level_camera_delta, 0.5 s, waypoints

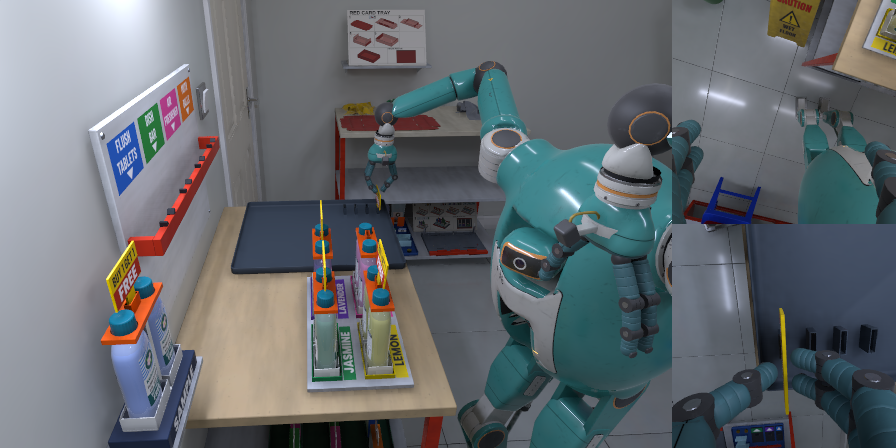R 139 585 1333, -5 100 0, -100 -5 -6, 10, tips 0 -14 145, 12 13 146, -12 14 146. L 320 360 458, 0 100 0, -31 0 95, 126, tips 0 75 145, 12 -74 147, -12 -74 147. Base. Camera 676, 0 47 88, 100 0 0

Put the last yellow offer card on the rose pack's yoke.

R500509500500500500490t500507500i500493500m500492500 L500500500 B500500500
